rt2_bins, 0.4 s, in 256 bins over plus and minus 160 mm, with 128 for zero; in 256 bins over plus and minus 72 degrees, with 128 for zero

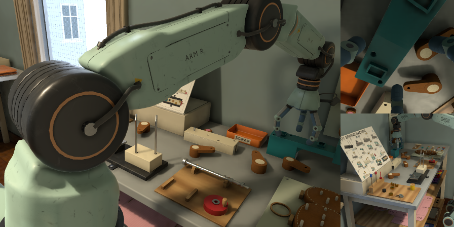R 646 -181 88, 0 0 -100, -100 0 0, 86, tips 0 -51 147, 44 25 147, -44 25 147. Base. Camera -208 -283 435, 76 53 -37, 58 -81 5

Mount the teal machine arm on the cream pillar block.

0 131 128 108 128 128 128 99 128 128 128 128 128 128 128 128 128 128 128 128
